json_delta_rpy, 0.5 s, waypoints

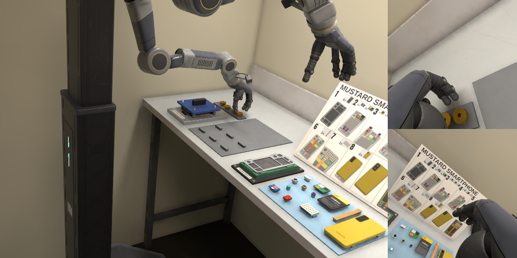R 355 -416 381, 0 0 -100, 100 0 0, 96, tips 15 -12 123, 21 106 124, 4 106 125, -13 107 122, -28 104 102. L 575 142 37, 0 0 -100, -98 -19 0, 42, tips 15 -18 125, 24 -75 126, 6 -76 125, -10 -40 66, -21 -39 59. Base. Camera -490 -1119 679, 51 75 -42, 85 -51 10

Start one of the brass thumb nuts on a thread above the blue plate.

{"right": {"position": {"x": 0.1, "y": 0.5, "z": 0.1}}, "left": {"position": {"x": -0.3, "y": 0.3, "z": -10.8}, "rotation": {"roll": 0.1, "pitch": 0.0, "yaw": -0.1}, "grip": 0.19, "thumb": {"thumb_x": 0.0, "thumb_y": -13.4, "thumb_z": 0.0}, "index": {"index_x": 0.0, "index_y": 13.4, "index_z": 0.0}, "middle": {"middle_x": 0.0, "middle_y": 12.3, "middle_z": 0.0}, "ring": {"ring_x": -0.1, "ring_y": 0.0, "ring_z": -0.6}, "little": {"little_x": 0.1, "little_y": 0.0, "little_z": -0.5}}}
